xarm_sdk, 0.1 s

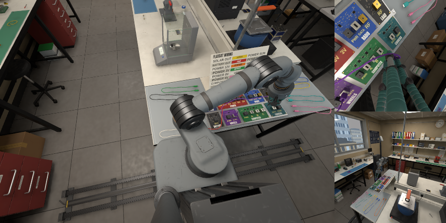R 309 -567 1010, -3 -46 -89, 4 -89 46, 22. Base. Camera 2 159 1705, 46 -8 -89, -17 -98 0
arm.set_servo_cartesian([309.4, -567.0, 1010.1, 152.6, 2.7, 1.0])
arm.set_gripper_position(144)
base.move(0.0, 0.0, 0.0)

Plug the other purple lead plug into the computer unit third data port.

arm.set_servo_cartesian([309.0, -569.0, 961.0, 151.5, 2.9, 1.8])
arm.set_gripper_position(103)
